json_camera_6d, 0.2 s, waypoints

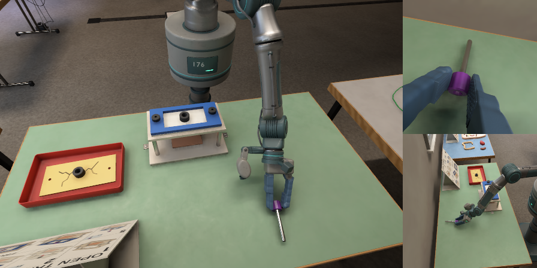R 225 226 688, -2 100 0, -100 -2 1, 29. Base. Camera 695, 1 -64 -77
{"arm": {"position": [0.225, 0.226, 0.688], "rotation": [-0.009, 0.003, -1.000, -1.000, -0.023, 0.009], "gripper": 0.029}, "base": [0.000, 0.000, 0.000]}

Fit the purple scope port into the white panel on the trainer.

{"arm": {"position": [0.222, 0.203, 0.666], "rotation": [0.056, 0.006, -0.998, -0.998, -0.020, -0.057], "gripper": 0.000}, "base": [0.000, 0.000, 0.000]}
